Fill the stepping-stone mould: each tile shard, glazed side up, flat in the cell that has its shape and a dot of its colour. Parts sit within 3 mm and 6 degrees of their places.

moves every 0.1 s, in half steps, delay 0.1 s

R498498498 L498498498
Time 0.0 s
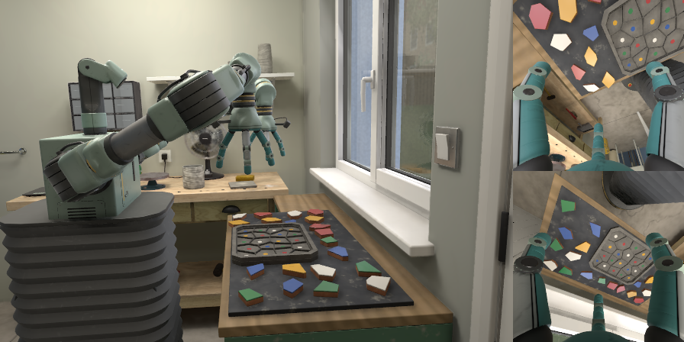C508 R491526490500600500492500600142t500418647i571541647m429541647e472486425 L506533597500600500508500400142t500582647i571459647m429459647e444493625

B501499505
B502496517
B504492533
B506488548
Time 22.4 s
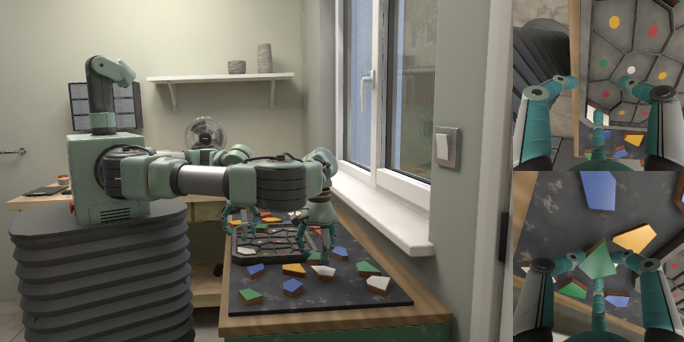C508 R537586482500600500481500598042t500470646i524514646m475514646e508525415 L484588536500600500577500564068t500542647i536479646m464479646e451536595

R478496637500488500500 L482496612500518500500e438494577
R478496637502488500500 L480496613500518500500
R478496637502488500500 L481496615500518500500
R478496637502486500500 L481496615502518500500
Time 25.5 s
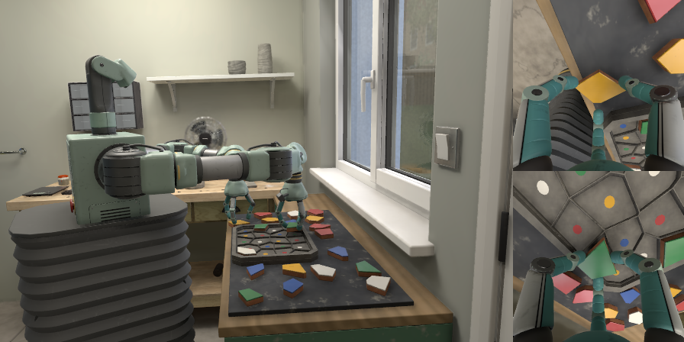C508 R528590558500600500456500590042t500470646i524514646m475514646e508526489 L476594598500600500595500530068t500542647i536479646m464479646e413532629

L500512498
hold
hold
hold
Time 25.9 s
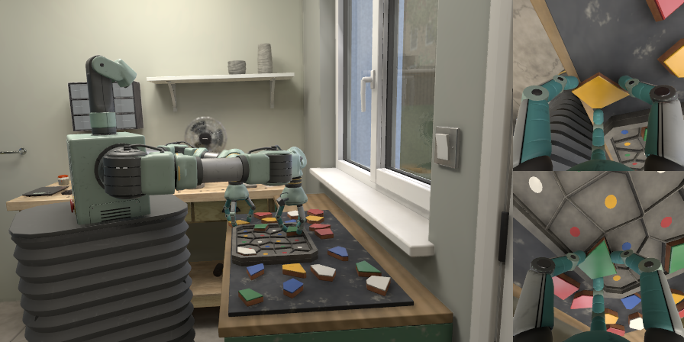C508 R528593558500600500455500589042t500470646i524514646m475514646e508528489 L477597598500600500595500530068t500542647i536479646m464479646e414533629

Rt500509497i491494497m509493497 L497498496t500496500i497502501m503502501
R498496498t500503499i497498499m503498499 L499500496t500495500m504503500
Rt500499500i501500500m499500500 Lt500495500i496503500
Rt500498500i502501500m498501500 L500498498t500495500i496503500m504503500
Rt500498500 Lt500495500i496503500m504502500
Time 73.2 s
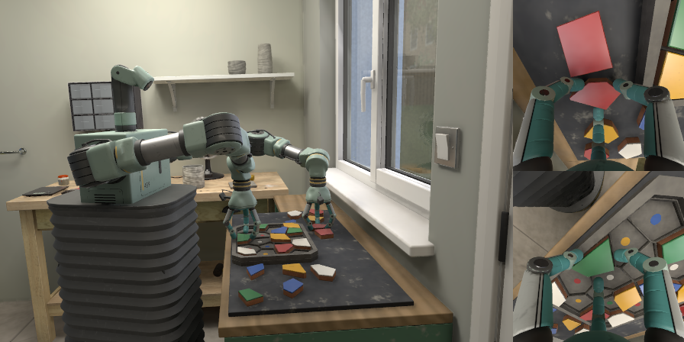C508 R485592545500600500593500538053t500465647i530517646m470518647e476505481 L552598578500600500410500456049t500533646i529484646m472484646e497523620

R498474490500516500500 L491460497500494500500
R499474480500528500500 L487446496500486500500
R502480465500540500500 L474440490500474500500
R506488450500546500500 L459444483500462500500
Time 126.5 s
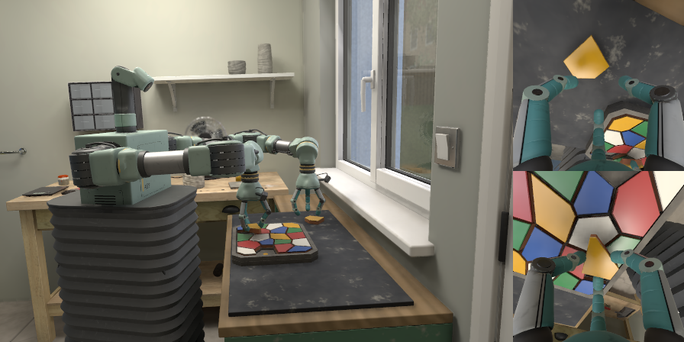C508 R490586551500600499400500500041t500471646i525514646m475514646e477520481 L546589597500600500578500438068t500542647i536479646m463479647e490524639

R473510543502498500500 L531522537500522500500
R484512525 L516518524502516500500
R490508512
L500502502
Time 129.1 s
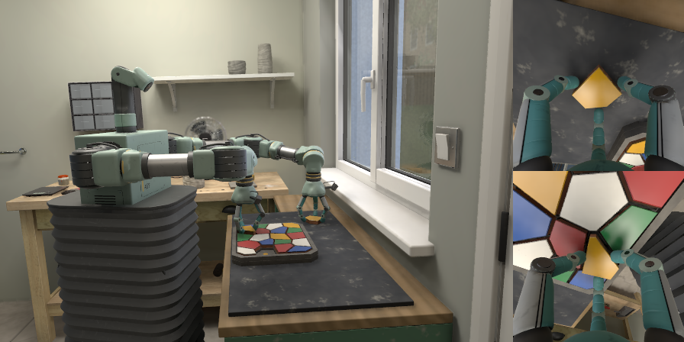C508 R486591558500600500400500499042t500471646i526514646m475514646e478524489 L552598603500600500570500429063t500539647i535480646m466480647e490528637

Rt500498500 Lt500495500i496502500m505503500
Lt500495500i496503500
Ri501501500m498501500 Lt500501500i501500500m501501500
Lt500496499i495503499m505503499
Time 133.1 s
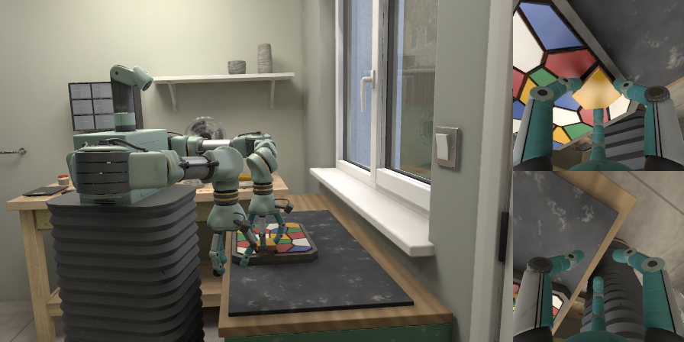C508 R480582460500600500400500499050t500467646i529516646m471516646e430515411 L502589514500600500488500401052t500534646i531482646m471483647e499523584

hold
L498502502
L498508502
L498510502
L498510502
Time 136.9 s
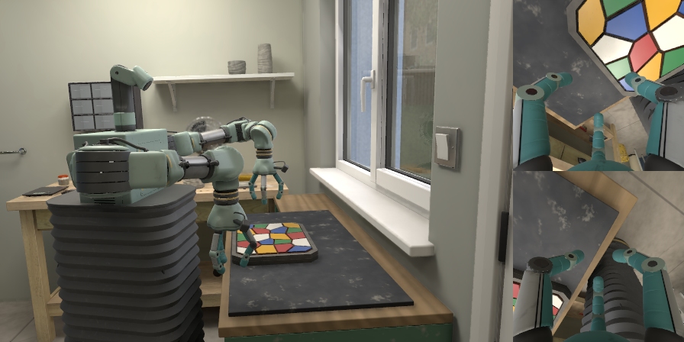C508 R480582461500600500400500499050t500467646i529516646m471516646e430515411 L505571585500600500488500401087t500552647i544474647m455474647e481512652

hold
hold
hold
hold
hold
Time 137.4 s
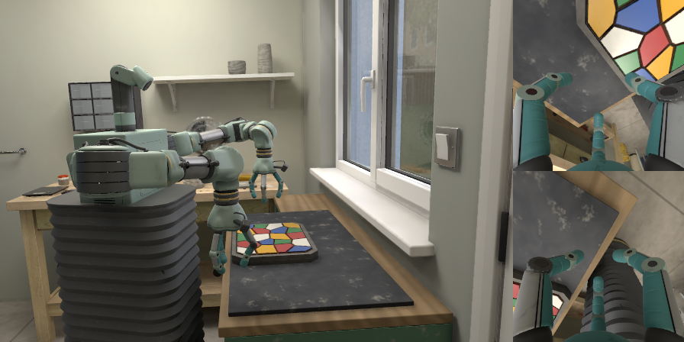C508 R480582461500600500400500499050t500467646i529516646m471516646e430515411 L505572590500600500488500401087t500552647i544474647m455474647e478512655

hold
L500498498
hold
hold
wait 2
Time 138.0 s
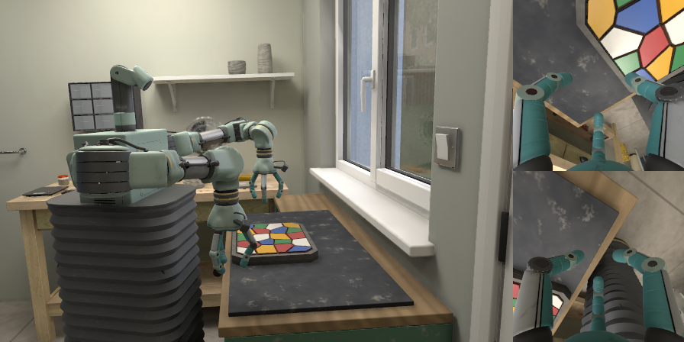C508 R480582461500600500400500499050t500467646i529516646m471516646e430515411 L505572589500600500488500401087t500552647i544474647m455474647e479512655

hold
hold
hold
hold
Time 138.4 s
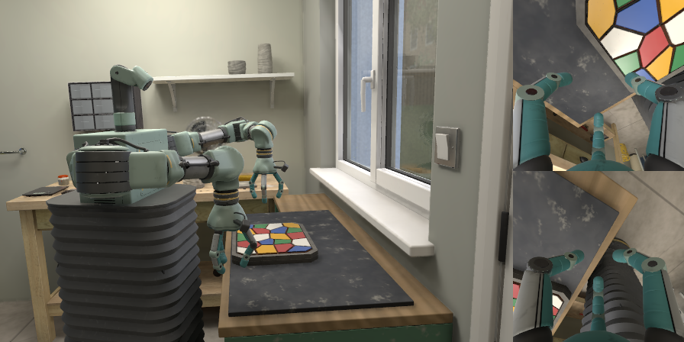C508 R480582461500600500400500499050t500467646i529516646m471516646e430515411 L505572589500600500489500401087t500552647i544474647m455474647e479512655

hold
hold
hold
hold
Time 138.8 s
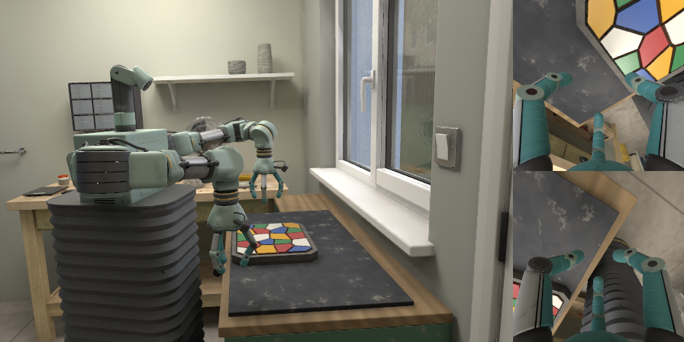C508 R480582461500600500400500499050t500467646i529516646m471516646e430515411 L505572589500600500488500401087t500552647i544474647m455474647e479512655

done
